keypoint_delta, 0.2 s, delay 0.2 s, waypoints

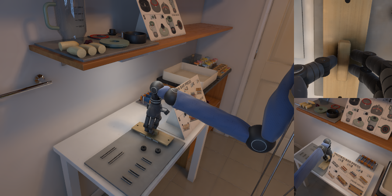R 78 676 919, 0 100 0, -56 0 -83, 22, tips 0 -22 177, 15 23 178, -15 21 178. Base. Camera 732, 3 46 89, 100 -6 0

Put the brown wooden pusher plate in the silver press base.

R500494500494500492506500508t500509498i500493499m500492498 B500500500
